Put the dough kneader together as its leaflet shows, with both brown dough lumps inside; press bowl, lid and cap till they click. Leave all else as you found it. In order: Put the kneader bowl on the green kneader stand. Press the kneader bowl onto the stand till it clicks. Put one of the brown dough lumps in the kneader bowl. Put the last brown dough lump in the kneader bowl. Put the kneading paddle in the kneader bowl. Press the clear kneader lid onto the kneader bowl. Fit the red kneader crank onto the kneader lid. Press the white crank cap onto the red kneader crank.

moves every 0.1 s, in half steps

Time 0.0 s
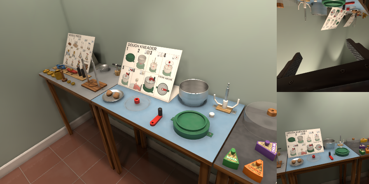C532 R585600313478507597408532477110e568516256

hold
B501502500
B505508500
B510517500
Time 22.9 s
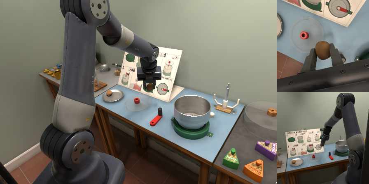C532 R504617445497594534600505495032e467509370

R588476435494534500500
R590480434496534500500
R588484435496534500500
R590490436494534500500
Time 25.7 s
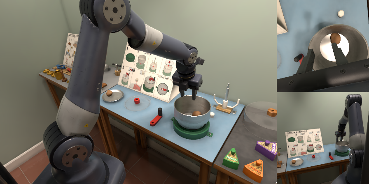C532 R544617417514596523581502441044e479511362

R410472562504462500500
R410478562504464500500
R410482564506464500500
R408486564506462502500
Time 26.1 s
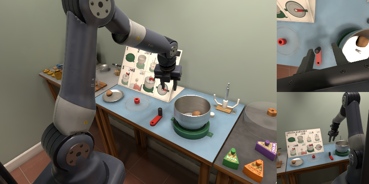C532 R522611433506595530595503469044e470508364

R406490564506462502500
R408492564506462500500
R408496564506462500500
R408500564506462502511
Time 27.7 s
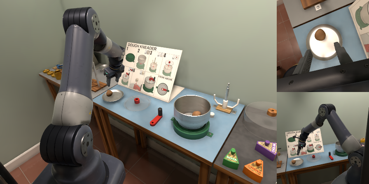C532 R445628485469591529568501573055e453524397

R464552524504476502500
R481534513502486502500
R494518504
R500504500
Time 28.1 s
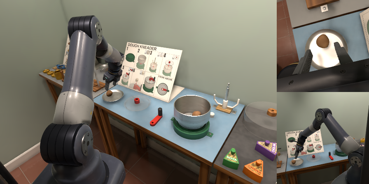C532 R441635487465590526561500579055e452531404

hold
hold
R496508500
R492518501
R488530507
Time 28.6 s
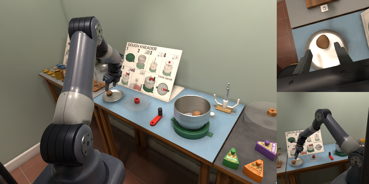C532 R440637488465590527562500579055e452532405

R485538509
R485542511
R485540511
R488532507
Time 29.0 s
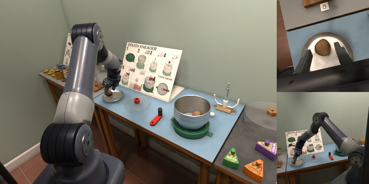C532 R437647491465590526562501579055e450538410

R492520505502500500477
R496510502
R498504500
hold
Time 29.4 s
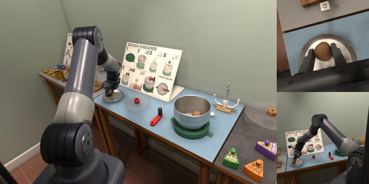C532 R435650491465590527561500579036e450540412

R500500498500500500494
hold
R502498498
hold
hold
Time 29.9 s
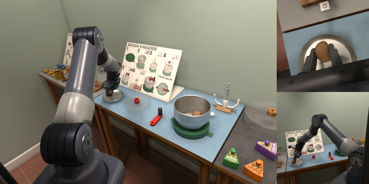C532 R436650492465590527561500579030e450540412

hold
R502484496
R509466491500502500500
R525450478496514500500
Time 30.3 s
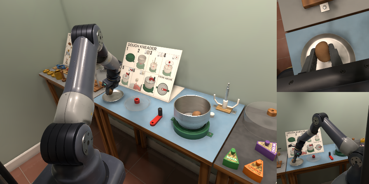C532 R437645490466590527563500578030e450538410

R544442463492526499500
R557446451490530499500
R561456448490528499500
R551468457492522499500
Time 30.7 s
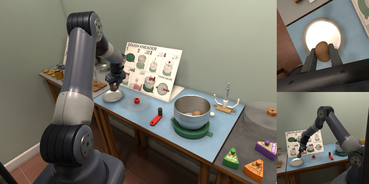C532 R449635481472592527578505562030e453527401

R534480470494514500500
R517492485496506500500
R504496494498502500500
hold
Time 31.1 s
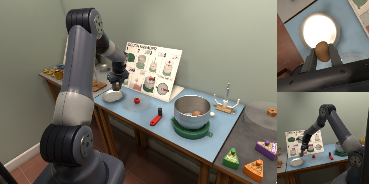C532 R452633478473593527581507559030e455524398

hold
R513494489498504500500
R527488478496510500500
R547476461494520500500
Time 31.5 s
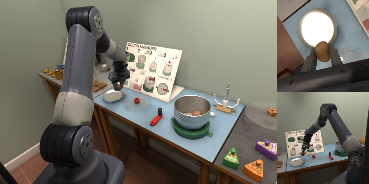C532 R456632475475593526584508554030e456523396

R564466444492528499500
R574462435490532499500
R580462431488534499500
R580462431488534499500
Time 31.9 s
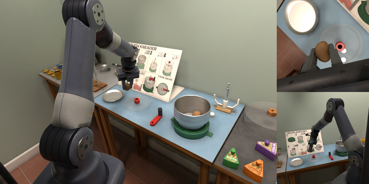C532 R472624462481595524594511532030e460516386

R578462431488532499500
R580462431488534499500
R583462429488534499500
R581464429486534499500
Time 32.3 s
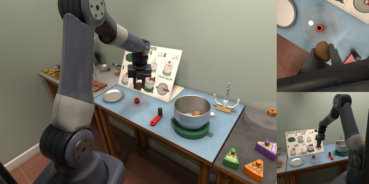C532 R487617449486597521599512509030e463510375

R581464429486536499500
R580470431488534499500
R583476427488534499500
R583486427486534499500
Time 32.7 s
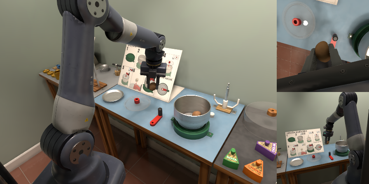C532 R508610432491599514597511479030e466508367

R583492427486536499500
R583502427488536499500
R581512427488534499500
R581520427486534499500
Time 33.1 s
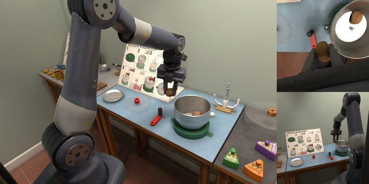C532 R526611416494600506588508453030e473509364

R576528431486534499500
R568542438488536499500
R555558447488536499500
R532568464488530497500
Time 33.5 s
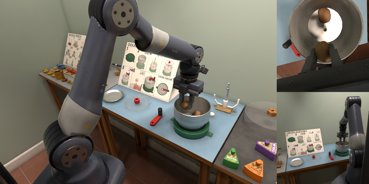C532 R539622403494600498573503431030e484514364

R511576479490524497500
R501574486494516500497
R497566492498506500496
R494552496
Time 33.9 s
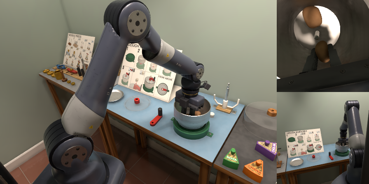C532 R540637401494600495566500425026e491520368

R496538498502498498518
R498520500
R498504500500500500500
hold
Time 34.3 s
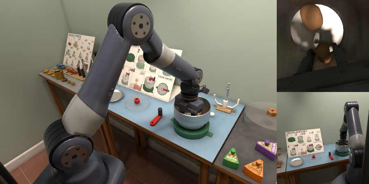C532 R539641401495600495566500425044e493522369

hold
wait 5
R498486500
R500468500
R504442502502500498500
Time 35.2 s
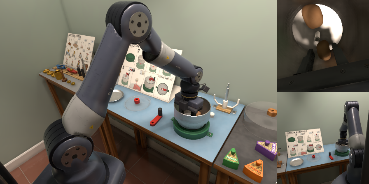C532 R539638401495600496566500425044e491520368

R510422507504500496500
R531412516511502489500
R552420527515504481500
R572438535517504477500
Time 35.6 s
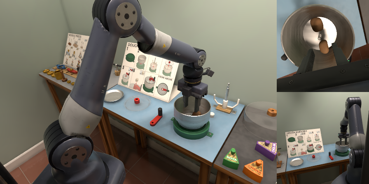C532 R546621405503600503565500424044e485514364

R586452541517504477500
R593470544517502479500
R595482546517502479500
R595496548517504479500
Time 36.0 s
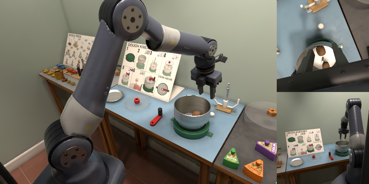C532 R566613414519597515563500423044e490518365

R595508552517504477500
R583522551517502479500
R571530547515502481500
R550528533511502485500
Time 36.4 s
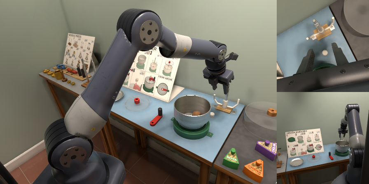C532 R584617425533591526561500421044e499527369

R531522522509500491500
R511510511
R502504502
hold
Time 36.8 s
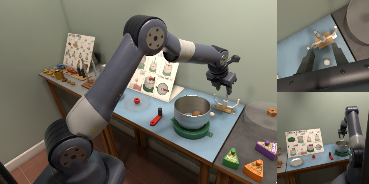C532 R588620428537588529561500421044e501530371

hold
hold
hold
R508506506500500498486
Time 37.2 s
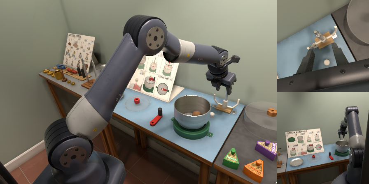C532 R588621428537588529561500421044e501530371

R519516515
R529528522
R533532524
R529528524
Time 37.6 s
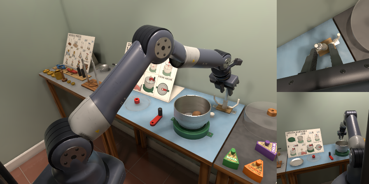C532 R595627433537588529561500421030e506538374

R521520517500500500470
R511510509
R506504502
hold
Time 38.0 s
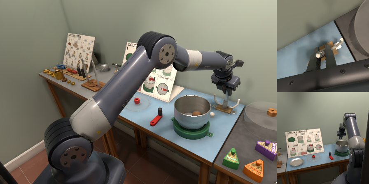C532 R597629435537588529561500421013e509544376

hold
R500486498
R500468498
R500444498
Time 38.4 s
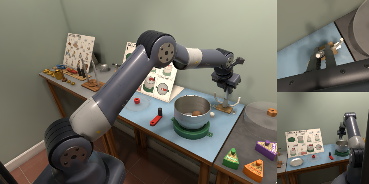C532 R597625435536588529561501421013e508543376

R496428496
R479424487500502498500
R457428477
R444430470500502500500
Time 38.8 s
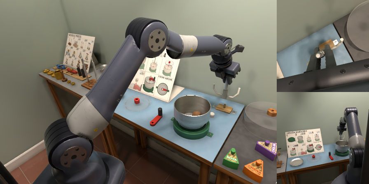C532 R592610432538588529561500420013e502532373

R434430464500502500500
R426436459500502500500
R425448457500502500500
R419460455500504502500
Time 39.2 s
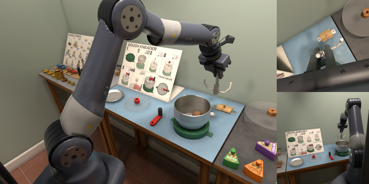C532 R576597424539588529559500419013e488517365

R413472450
R411492450500502500500
R411510450500502500500
R415528455500502500500
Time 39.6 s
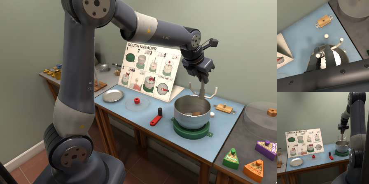C532 R557596413540587528558500418013e473506355

R426538461500502500500
R448546471
R471548482
R488546493
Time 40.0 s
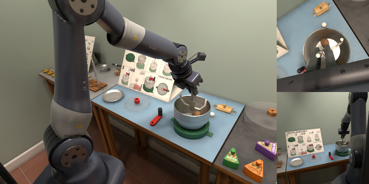C532 R547607408540588528557500418013e467504352

R496536498
R500518500
hold
hold
R500504500
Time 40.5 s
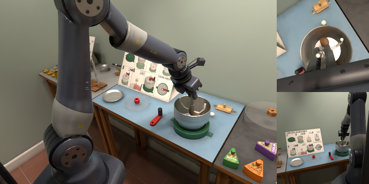C532 R547610408540588528557500418013e470505354

R502510502500502502500
R502514502
R500514500
R500516500
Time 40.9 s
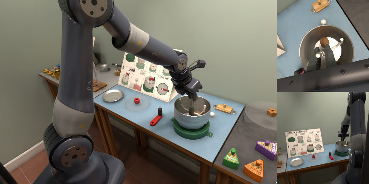C532 R548613408539588527556501417013e471505355

R500520500
R500526500
R498530500
R500530500
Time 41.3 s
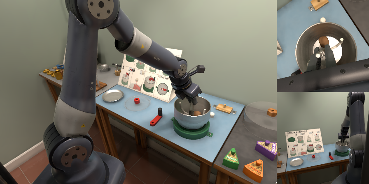C532 R548619408539588527556501417013e475507358

R500524498
R500514498
hold
hold
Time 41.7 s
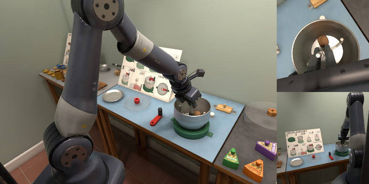C532 R548622408539588527556501417013e476508359

R500502500500500500510
hold
hold
hold
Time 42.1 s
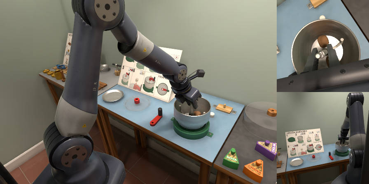C532 R548622408539588527556501417023e477508359

R494492496502500500509
R487480491
R473464482500498500500
R459446475498496500500
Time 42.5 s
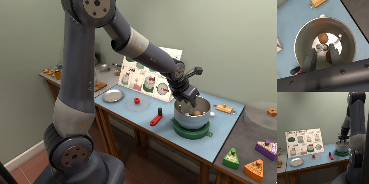C532 R544617406539588528557501418032e472506356

R443446486498488500520
R425462513498480502500
R419490543498476502500
R416510563498474502500
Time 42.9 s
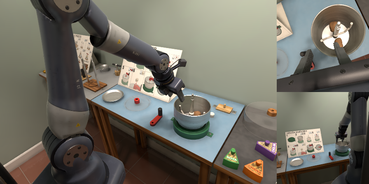C532 R528611411534588532568500427052e460501350

R419524571498474502500
R423532577498474502500
R425536577498476504500
R425538579498478504500
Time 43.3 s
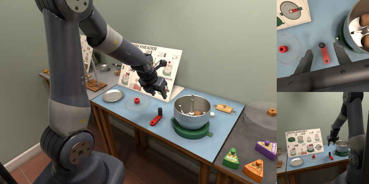C532 R511618427526590535581500441052e460503358

R427536580498478502500
R427536580498478502500
R425538579500478502500
R427538580500478502500
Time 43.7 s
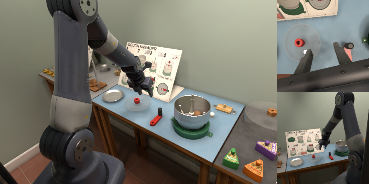C532 R496625442521590537588499453052e459507370

R429540578498478502500
R433540574498478502500
R448536559500482502500
R468530538502486502500
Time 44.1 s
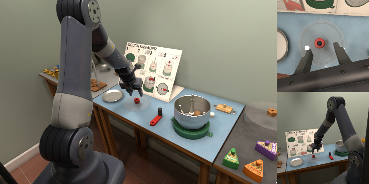C532 R482634458514591538595499468052e458513383

R485520519
R496508506
hold
hold
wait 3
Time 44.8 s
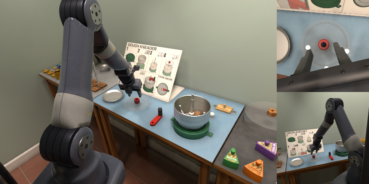C532 R480636460512591539595500470052e458515386

R502498498
hold
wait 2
R504510502500500500494
R506524506
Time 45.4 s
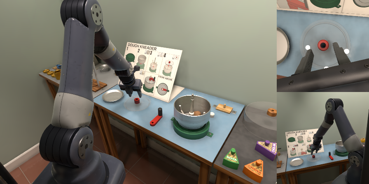C532 R481638460512591539595500470046e458516387

R507538510
R507546512
R505540512
R503530508500500500460
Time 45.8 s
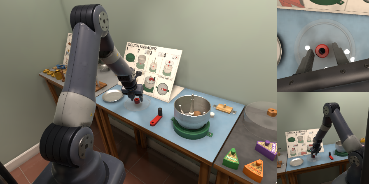C532 R482647463512591539595500470042e461522394

R502514504500500500460
R500504502500500500463
hold
hold
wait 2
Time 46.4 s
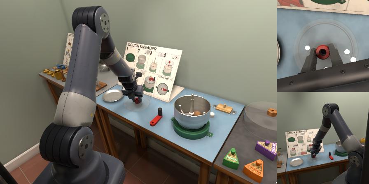C532 R482648464512591539595500470031e461523395

R502484498
R502464496
R506434492500508500500
R511412489500514500500
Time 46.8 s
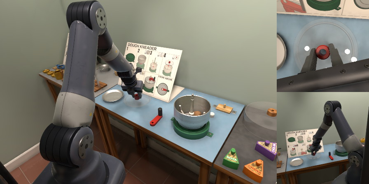C532 R483638463514591538594500466031e460519391

R523400477500518500500
R536402468500520500500
R549408457500520500500
R557418447500520500500
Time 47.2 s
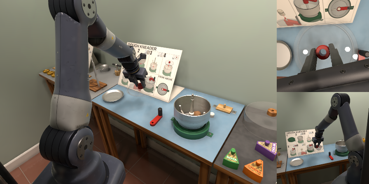C532 R492618456519591536588500453031e457509376

R562430444500518500500
R566434440500518500500
R570440436500520500500
R574446433500520500500
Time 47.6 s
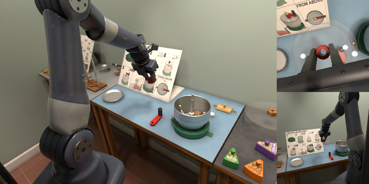C532 R507604443523591534581501441031e457504363

R578454431500520498500
R578462431500520498500
R579470429498520500500
R581478427498520500500
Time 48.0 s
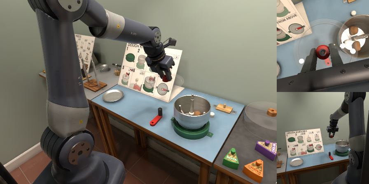C532 R524596427528591530571501430031e458502354

R585492427500520500500
R585500425500518500500
R579510429500518500500
R572518436500518498500
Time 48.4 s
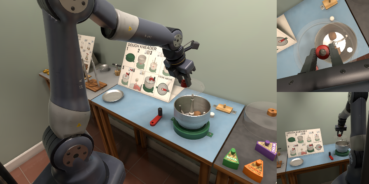C532 R542597412531591526561502421031e463502351

R551522457500512498500
R528522476498508498500
R509512491
R502504496500502500500
